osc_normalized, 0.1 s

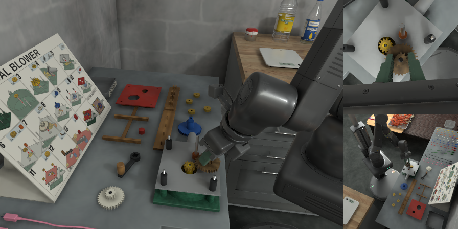R 314 234 98, 40 -12 -91, -30 -95 0, 25. Base. Camera 145 662 514, 46 -70 -55, -82 -57 3

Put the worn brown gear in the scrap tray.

[0.006, -0.001, 0.099, 0.000, 0.000, 0.000, 1.00, 0.000, 0.000, 0.000]
